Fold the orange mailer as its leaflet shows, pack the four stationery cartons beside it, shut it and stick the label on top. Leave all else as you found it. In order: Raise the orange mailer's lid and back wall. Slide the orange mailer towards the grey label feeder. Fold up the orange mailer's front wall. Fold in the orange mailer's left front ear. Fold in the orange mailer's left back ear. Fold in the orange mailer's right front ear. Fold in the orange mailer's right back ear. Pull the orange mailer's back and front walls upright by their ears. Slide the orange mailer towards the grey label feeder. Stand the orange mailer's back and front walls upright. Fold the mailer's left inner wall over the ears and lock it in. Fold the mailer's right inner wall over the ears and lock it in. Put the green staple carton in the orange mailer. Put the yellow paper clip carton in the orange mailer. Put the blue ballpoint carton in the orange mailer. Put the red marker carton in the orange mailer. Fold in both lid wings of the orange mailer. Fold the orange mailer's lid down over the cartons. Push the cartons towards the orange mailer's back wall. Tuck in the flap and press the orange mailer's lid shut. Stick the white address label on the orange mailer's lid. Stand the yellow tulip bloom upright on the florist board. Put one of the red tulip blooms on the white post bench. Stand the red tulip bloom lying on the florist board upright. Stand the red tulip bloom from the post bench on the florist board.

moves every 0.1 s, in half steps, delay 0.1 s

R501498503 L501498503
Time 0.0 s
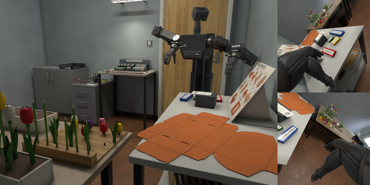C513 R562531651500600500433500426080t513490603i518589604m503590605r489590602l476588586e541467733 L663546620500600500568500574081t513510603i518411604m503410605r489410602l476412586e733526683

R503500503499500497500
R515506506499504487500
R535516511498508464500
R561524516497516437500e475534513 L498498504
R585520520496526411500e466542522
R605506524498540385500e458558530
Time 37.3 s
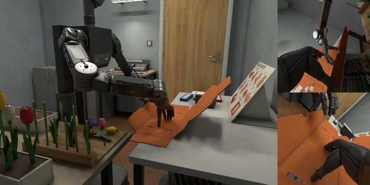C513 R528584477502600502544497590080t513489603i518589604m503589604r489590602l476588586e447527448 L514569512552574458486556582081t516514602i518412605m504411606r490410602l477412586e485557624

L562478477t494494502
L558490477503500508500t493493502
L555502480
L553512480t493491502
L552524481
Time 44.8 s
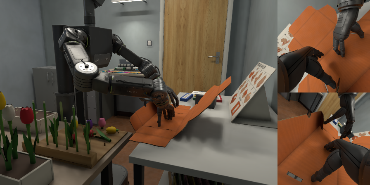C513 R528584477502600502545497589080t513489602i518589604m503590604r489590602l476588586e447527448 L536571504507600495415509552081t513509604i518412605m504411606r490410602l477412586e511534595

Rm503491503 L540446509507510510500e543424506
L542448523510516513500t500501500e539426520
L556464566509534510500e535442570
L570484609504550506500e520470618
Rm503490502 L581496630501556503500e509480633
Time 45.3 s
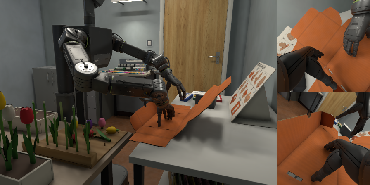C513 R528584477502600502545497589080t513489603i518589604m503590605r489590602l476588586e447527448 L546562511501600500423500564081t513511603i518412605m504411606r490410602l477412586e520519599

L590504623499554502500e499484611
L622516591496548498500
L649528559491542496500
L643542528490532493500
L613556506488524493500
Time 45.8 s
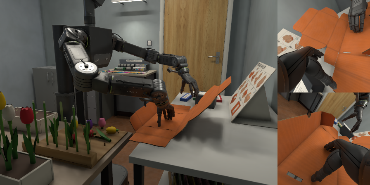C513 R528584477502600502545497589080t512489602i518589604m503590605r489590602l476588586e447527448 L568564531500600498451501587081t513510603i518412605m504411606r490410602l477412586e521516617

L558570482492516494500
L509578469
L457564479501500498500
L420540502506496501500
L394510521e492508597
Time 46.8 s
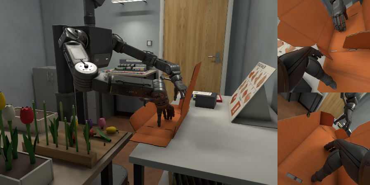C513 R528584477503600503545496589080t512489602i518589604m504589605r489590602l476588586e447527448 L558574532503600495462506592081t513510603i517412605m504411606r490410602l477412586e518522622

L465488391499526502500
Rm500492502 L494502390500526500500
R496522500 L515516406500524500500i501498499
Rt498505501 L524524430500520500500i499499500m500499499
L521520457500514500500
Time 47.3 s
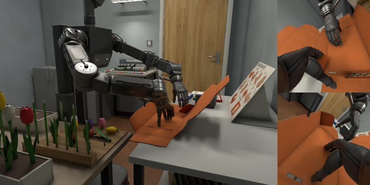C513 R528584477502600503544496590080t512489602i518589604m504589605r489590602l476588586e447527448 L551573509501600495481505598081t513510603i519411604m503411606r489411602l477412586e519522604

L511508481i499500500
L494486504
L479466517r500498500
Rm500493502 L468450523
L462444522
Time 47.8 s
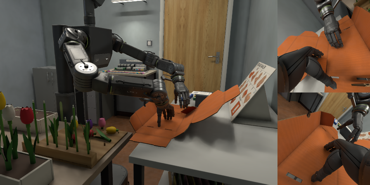C513 R528584477502600503544496590080t512489602i518589604m504589605r489590602l476588586e447527448 L551571507501600495485505599081t513510603i518411604m503410605r489410602l477412586e519521599

Rt499505501 L457440523e513472545
Rm500493502 L458440521r500501500
L469458515
Rm499493502
hold
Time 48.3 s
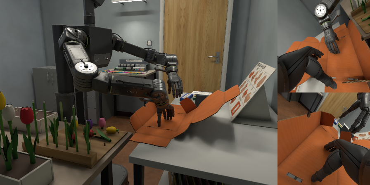C513 R528584477502600503544497590080t512489602i518589604m504589605r489590602l476588586e447527448 L543559512501600495485505599081t513510603i518411604m503410605r490410602l477412586e522516608

hold
L500500500
Rt500505501
Rm499494502
hold
hold
hold
Rt500504501
hold
Rt501504501
hold
hold
hold
Rm499495502
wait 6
Rt502504500
hold
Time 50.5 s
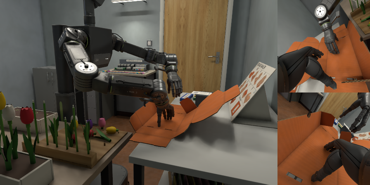C513 R528584477502600503544497590080t512489603i518589604m503589605r489590602l476588586e447527448 L542559512501600495485505599081t513510603i518411604m503410605r490410602l477412586e522516609

Rt502504501
Rt502505501
hold
Rm499495501
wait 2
Rm499495502
hold
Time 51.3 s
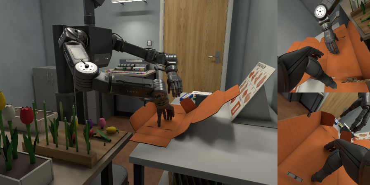C513 R528584477502600502544497590080t512490602i518589604m503590605r489590602l476588586e447527448 L542559512501600495485505599081t513510603i518411604m503410605r490410602l477412586e522516609

hold
hold
hold
Rt503505501
Rm499494503
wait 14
Rm498494501
hold
hold
Rt504505502
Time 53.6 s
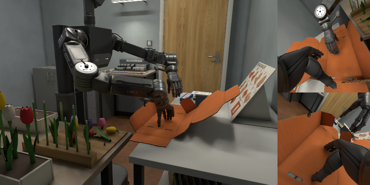C513 R528584477502600502543497590080t512490602i518589604m503590605r489590602l476588586e447527448 L543559512501600495485505599081t513510603i518411604m503410605r490410602l477412586e522516609

hold
Rm499494502
Rt504505501
Rt504504501m499495503
hold
hold
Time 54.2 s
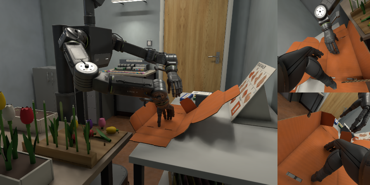C513 R528584477502600502543497590080t513489602i518589604m503589605r489590602l476588586e447527448 L543559512501600495485505599081t513510603i518411604m503410605r490410602l477412586e522516609

R496512500 Lt500498501i500506501m500503500r500503500l500502501
R496502500 Lt500492501i500508501m500509500r500508500l500506503
R496480498 Lt500490501i500508501m500506500r500510500l500507504
R493456495497504501500 L499500497500506500500t500496500i500505500m500506500r500504500
R486430487500516500500t499500500m500498500 L489502486503534499500t500499500m500504500r500504500l500501500
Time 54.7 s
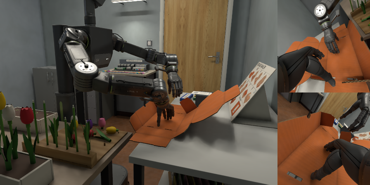C513 R528583476501600502544497590080t516492603i518589604m502586607r489590602l476588586e447526448 L543559511500600495485505599073t513503604i518419605m504417605r490419602l477418589e522516609

R477416479501532498500t497498500m501504498e453456458 L479508473504564500500r500502500l500501501
R460414467503552497500t497497500m501505498 L477518468504572500500
R443422460506566496500 L481530470503560499500t499498499
R422446463510568493500 L490554478501536498500t499498500i500502500m500501500
R405468473510562491500 L498576486500518500500t500491501i500505500m500503500
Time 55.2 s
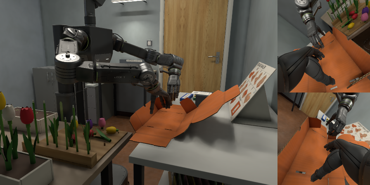C513 R520566470504600503571495570080t513489603i518589604m503589605r489590602l476588586e433517438 L540563506499600498526502597068t513502604i518421605m504421605r490421602l477420590e521517598

R388484486511554490500 L503594493500506500500t500498500i500499500m500500501
R382492494510548487500 L506598496i500498500m500499500
R405500497509536484500 L504584500m500499500
R435512498506526481500 L502562501
R466532498503516477500 L501538503
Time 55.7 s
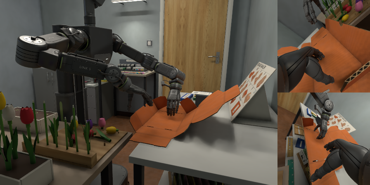C513 R498563466517598506590482539080t513489603i518589604m503589605r489590602l476588586e404502433 L541582504499600498531502595065t513499604i518422605m504421605r490421602l477420590e516525590

R481548498502508475500 L501524503
R492558499502504475500 L500524504
R516548489503506488500
R545534478502508505500 L502524505m500499501
R567518466504512517500
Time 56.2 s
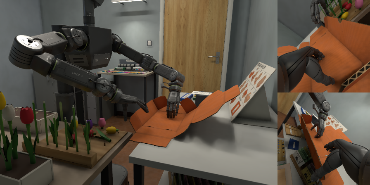C513 R496573464532595506589468531080t513489603i518589604m503589605r489590602l476588586e400503434 L540584503500600499530501595067t513502604i518422605m504422604r490421602l477420590e514526587

R588504469502514521500 Lt500497501m500498501
R603492475500520520500 L501524507m499498502
R607486495498524519500t499501500 Lt499496501
R601482518498530519500 Lm499497502
R581484544497536516500t500502501 Lt500495501
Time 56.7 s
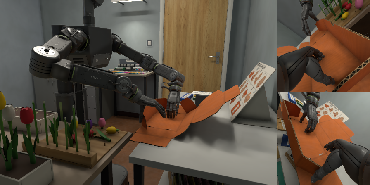C513 R516573459518598504597481518080t512488603i518589604m503589605r489590602l476588586e415511434 L540584503500600499531501595067t513502604i518422605m503423605r490421602l477420590e514526587

R562488562496542514500 Lm499496502
R534496572498544510500t501502501 Lt499495501
R509504574499546508500 Lt499495501m499496502
R486512566498542504500t502502501 Lt499494501
R474518554499536502500
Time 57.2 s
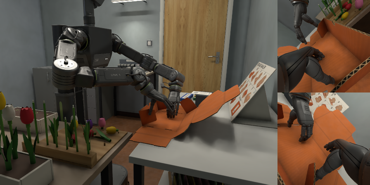C513 R524572473508600499599492488080t511490603i518589604m503589605r489590602l476588586e430523440 L540584503500600498531502595067t513501605i518422605m504422605r490421602l477420590e514526588

R478516536500524500500 Lt499494500m499495501
R487510519t502500500
R506494501
R521478487t502499500
R530462476499498502500
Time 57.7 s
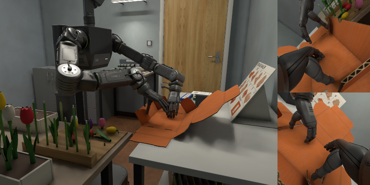C513 R521573478508600498596491475080t513491604i518589604m503589605r489590602l476588586e432528443 L541584503500600498531502595066t513501604i518422605m504421605r490421602l477420590e514526588

R533454471500496504500t501498499 Lt499494501m499496502
R529450465502492510500
R523448458502488514500t499499500
R502460422502472514500
R476480380500452509500
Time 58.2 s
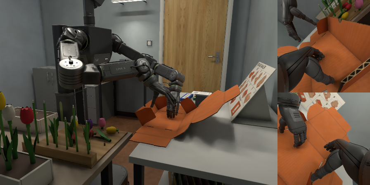C513 R527563471502600499598498481080t513490603i518589604m503589605r489590602l476588586e436523441 L541584503500600498531502595066t513500604i518422605m504422605r490421602l477420590e514526588

R466496354501444503500
R473502348501444498500
R516512350502452495500 Lm498495501
R563522346501458492500 Lt499493501
R588538370503466488500
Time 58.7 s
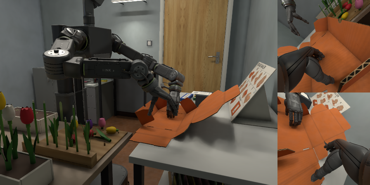C513 R524563439500600501598499520080t513490603i518589604m503589605r489590602l476588586e427513436 L540584503500600498530502595066t512501604i518422605m503422605r490421602l477420590e514526588

R587554403501474487500 Lm499495501
R566568459500482489500
R544578509499488493500 Lt499493500
R502574540498496499500
R455560552496502505500 Lt498493500
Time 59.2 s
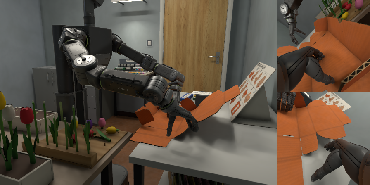C513 R538575426508600503593491535080t513490603i518589604m503589605r489590602l476588586e450520446 L541584503500600498531502595066t513500604i518422605m504421605r490421602l477420590e515526588

R419526554 Lm498495501
R404492558498500504500 Lt498493501
R412470575500494504500i503496502e395466456
R434458589502486505500i506495503 Lt499490501
R472464608502480505500i508494503 Lt500488501
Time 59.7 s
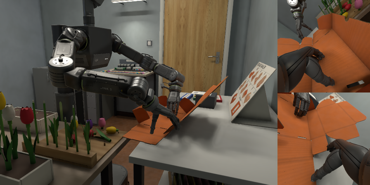C513 R522575436507600501594493533080t513490603i510592602m502589605r489590602l476588586e429521439 L540584503500600498531502595070t511504604i518422605m504422605r490421602l477420590e514526588

R509480624502474505500i509496502 Lt501487501m497495502
R545494612500472504500i506498501 Lt501487501
R565512594501472503500i505501500 Lt502487501
R569528566499474502500i501502500 Lt502487501
R565538542500476500500i498502499 Lt502486501
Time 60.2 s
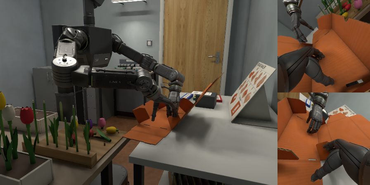C513 R527572460505600503586495550080t513490603i521587605m503589605r489588603l476588586e431521439 L540584504500600498531502595069t511502604i518422605m504420605r490421602l477420590e514526588

R545534522500484500500i497502499
R526520509r500502499 Lt502486501m497498501
R500498504 Lt503485501m497498501
R479474502500498500500 Lm497499502
R465454504 Lt503484501
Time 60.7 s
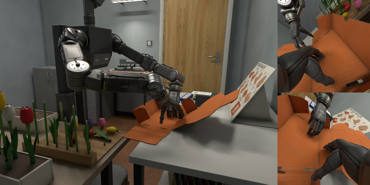C513 R534577464505600503582495558080t513490603i518586605m503589605r489590602l476588586e442525445 L541584504500600498531502595069t511502604i518422605m504420605r490421602l477420590e514526588

R459442508r500501500
R458432512 Lt503483502
R459424515r500500501e460458471 Lm497500502
R468438512
R482466505 Lt503486501m497499501
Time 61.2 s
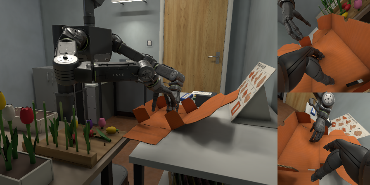C513 R524562467505600502581494558080t513490603i518586605m503589605r489591602l476588586e433519439 L541584504500600498531502595069t512502605i518422605m504420605r490421602l477420590e514526588

Rr500499500 Lt502490501i500503500m499501500
Lt502486501i500506501m500503500
Lt502480501i500509501m500505500
Lt501481501i500507501
R502500501 Lt501484501i499505501m499503501
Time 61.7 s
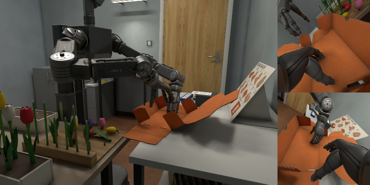C513 R523559467505600503581494558080t513490603i518586605m503589605r489590602l476588586e431516437 L541584503500600498531502595067t512503604i518424606m504422605r490421602l477420590e514526588

Lt501485501
Rt500496499i500508497m500503499r500501500 Li499504500
Rt500489494i500515492m500509495r500505497l500503498
Rt498484490i500518489m500515491r500513492l500506496
Rt498484488i500516488m500515489r500515490l499513490
Ri500512490m500511491r500515489l499513488
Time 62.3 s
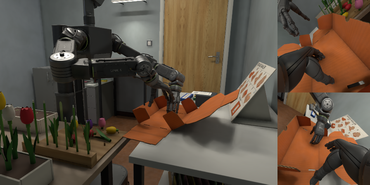C513 R523559467505600503581494558080t512479598i518598600m503598601r489595599l476590584e431516437 L540584503500600499531501595065t512501605i518425606m504423605r490421602l477420590e514526587

Ri500509492m500508494r500510492
Ri500503496
Rt501499499l499503496
R504498500503508503500t502503503i500492506m500495504r500495504l500499501 Lt501489500i500502500
R511486494514532513500t502504504i500495504 Lt501492500i500501500m500501500
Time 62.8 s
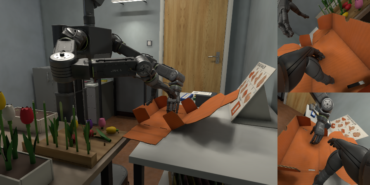C513 R523559467505600503581494558080t511469590i518610590m503611591r489611588l475602574e431516437 L540584503500600499531501595065t512501605i518425606m504422605r490421602l477420590e514526587

R519474491526556520500i500495504m500494504r500495504 Lt501494500i499500500
R524472486533570523500t500503502m500497502r500497502 Li500499500m499500501
R524476486536572522500 Lt500495501
R524482484539572521500t500501500r500499501 Lt500496501
R522490486539572520500t500505503i500495503m500497502l500501499 Lt500497501i499498500
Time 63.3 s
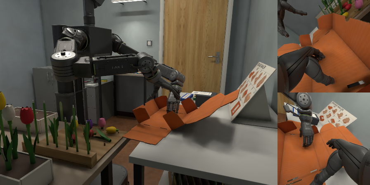C513 R525555466496598518596498528080t513474594i518604595m503604596r489605593l476600576e432515437 L541584503500600498531502595065t512501604i518424605m504422605r490421602l477420590e514526587

R522498486541572516500t500501501i500500501m500499500
R522506486540570513500t500504502i500498501m500498500
R522512484541570511500t500499499i500502499m500501499
R522522484543572510500e493510501 Lt501497500
R522530486544574509500 Lm500499500
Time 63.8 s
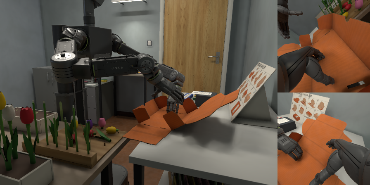C513 R530553463504586551595513471080t513477596i518602596m503602597r489604593l476600576e432517438 L540584503500600498531502595065t512501604i518425606m504423605r490421602l477420590e514526587

R516534488541568507500m500501500
R503534499526544505500
R489532510513520501500 Lt500498501i500498500
R481524518503506499500
R477514523498502495500
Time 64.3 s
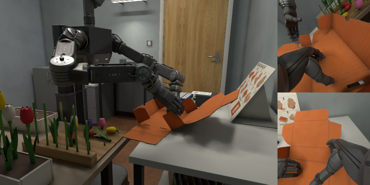C513 R533559462525572565575528440080t513476595i518603596m503604596r489604593l476600576e429520438 L541584503500600499531502595065t512501604i518424605m504422605r490421602l477420590e514526588

R472506525493500490500
R465506526492500488500
R460508526491500485500
R457510529492500483500
R454514530492498483500
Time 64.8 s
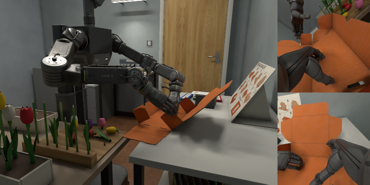C513 R526562467531572562576520438080t513476595i518603596m504604596r489605593l476600576e421520437 L541584503500600499531501595065t512501604i518425606m504422605r490421602l477420590e514526587

R454518530493498486500r500499500
R459520528
R465520524m499499501
R471520520 L500516504
R480518515 L501510507
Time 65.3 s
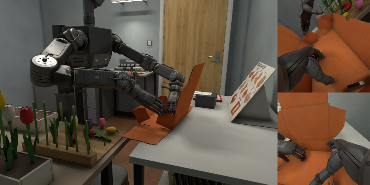C513 R517565473538572558578510438080t513476595i518603596m504604596r489605593l476600576e412520437 L541584503500600499531501595065t512501604i518425606m504422605r490421602l477420590e514526587

R495512515502496501500m498499500 L502508514500496500500e505500518
R510506517502492501500m498499500r501499501 L506508522498492499500e507500529
R523502523500488500500 L509508534497486501500
R530500526499484502500 L513510545497484501500t501503500i500499500
R535500531499482502500r501499501 L513510550497482501500
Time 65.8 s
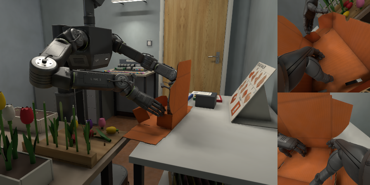C513 R516567476536572560580510441080t513476595i518603596m505603597r489604593l476600576e412521438 L541584505500600499527501596062t512496605i518422606m504421605r490421602l477420590e516525591

R532500527502484501500m497501500 L510510546497484501500t501506499
R521500518502490501500 L506510531t501506499
Rm496500500 Lt501506499
R501502503500498500500
Rr503498501
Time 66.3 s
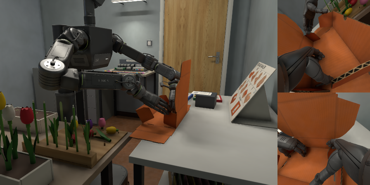C513 R521567480529572563585510449080t513476595i518603596m505604597r488605593l476600576e418523438 L544584512500600499518501598065t512499604i518422606m504421605r490421602l477420590e517526600

Rm495499500 Lt502504500m499500501
R501500503500500500500 L501500503500500500500
hold
Rm495499499r504498500
Lt499498500
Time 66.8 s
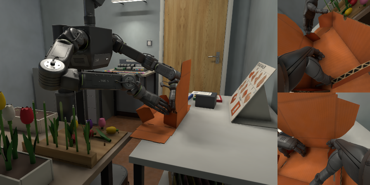C513 R521567480530572563585509449080t513476595i518603596m504604597r488604593l476600576e418523438 L544584512500600499518501598069t514503604i518422606m503422605r490421602l477420590e517526600

Lt499497500m500499501
Rr505498501
R498498504
Rm495500500 Lm500497500
Rr506498502
R503500508500496500500 L497504512500496500500
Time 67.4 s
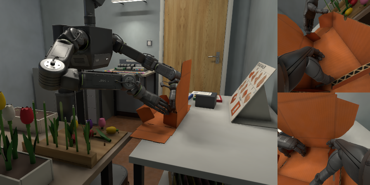C513 R521567480530572563585510449080t513476595i518603596m504603596r488604593l476600576e418523438 L544584512500600498518502598065t513500604i518422606m503423605r490421602l477420590e517526600

R508500512502494501500 L498508519500494500500m500497500
R508500512m495499501r507497501 L498510519499494502500m500497500
hold
hold
Rr508497501 Lt501502500
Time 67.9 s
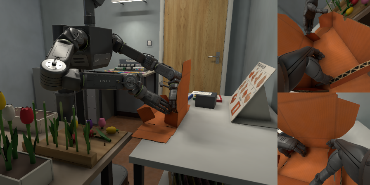C513 R522567481528572564586510451080t513476595i518603596m504604597r488605593l476600576e420523439 L544584514500600498515502599065t512498604i518422606m503420605r490421602l477420590e517526602

Lt501503500
Lt502503500m500501501
R496500500500500500500r508497501 L494510508500498500500
R491500496500504500500m494499499 L489510510500494500500t502504500
R489500491500506500500 L484510511500492500500m500502500
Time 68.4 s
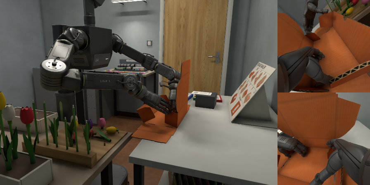C513 R522567481528572564586510451080t513476595i518603596m504604597r489604593l476600576e419523439 L544584514500600499514501599065t511498604i518422606m503419605r490421602l477420590e517526603

R487502490500506500500m494499499 L483510510499492502500t503504500m501503500
R488502488500506500500 L481510509499492502500m501503500
R490502489500506500500 L483510510499492502500
R492500494 L485510509t504501500m501502501
R495500498m494502499 Lt505500500
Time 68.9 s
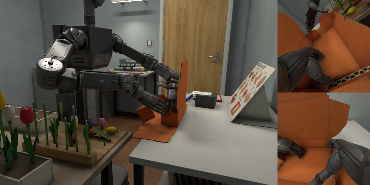C513 R520567479532572562584510446080t513476595i518603596m504602597r491604594l476600576e416522438 L541584515500600498508502600068t511502604i518422606m503422605r490421602l477420590e517527606

Rm494503499 Lm502501501
Rr504498501 Lt506499501
hold
Rm494504499r503498501 Lt506498501
Rr503497501
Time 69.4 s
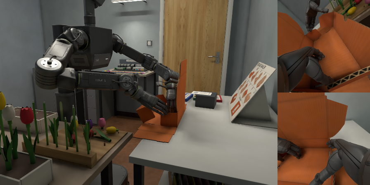C513 R519567478532572562584510446080t513476595i518603596m503602597r491605593l476600576e415522438 L541584516500600498507502600068t511502604i518422606m504422605r490421602l477420590e517527607

Lt507499500i500498500m501499501r500498500l500498499
R498500504501498503500m494504498r502497501 L498508504m501498501
R498502505502494501500 L502504501
R496502505502492501500 L504498500m500498501
R496502505500492500500r502496502 L506488496m500497501
R497500503500494500500 L504468495t501499500m499497500
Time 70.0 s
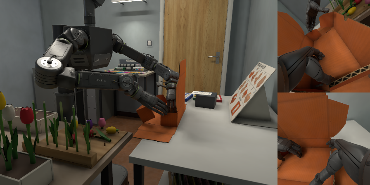C513 R519567479531572563585510448080t513476595i518603596m503603597r490605593l476600576e415521438 L541584516500600498508502600069t515502604i518420606m505421605r490419602l477418589e517527607

L501448494t496500500
Rm496504498 L498430495m499500499
L496420498t496501500
Rr502495502 L494416504e519458511
L493416510499498502500
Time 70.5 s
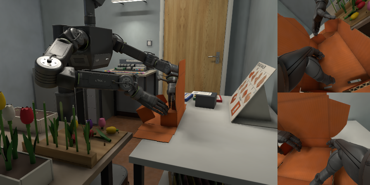C513 R518567479529572564586510450080t513476595i518603596m502604597r490605593l476600576e415521437 L541573514500600498507502600070t514502604i518420606m504419605r490419602l477418589e519522607

Rm497503498 L483430523499476517500
R498500504 L473446536496450533500
Rr503495503 L465462546495430546500
L462472551492424549500
Rm498504499 L460480550488424547500
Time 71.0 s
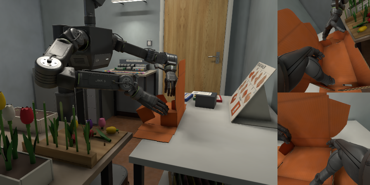C513 R518567479529571564586510450080t513476595i518603596m502604596r490605593l476600576e415521437 L537558519485599495483503598070t513502604i518420606m503419605r490419602l477418589e521517616

L461488548483424543500
L459496548481424542500
L459500548480422539500
Rr502495503 L460502546479420537500
Rm498503498 L458504545478418534500
